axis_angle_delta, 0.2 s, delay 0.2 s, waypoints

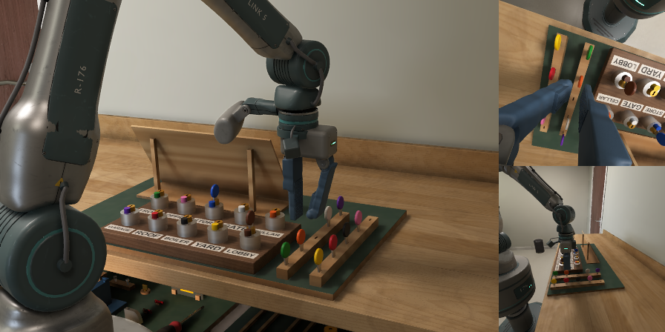R 476 5 98, -1 1 -100, -34 94 1, 18. Camera -228 -723 498, 61 74 -30, 76 -65 -5

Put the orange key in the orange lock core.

position: 0.0 0.0 -0.6; rotation: 0.94 -0.29 -0.18 0.4
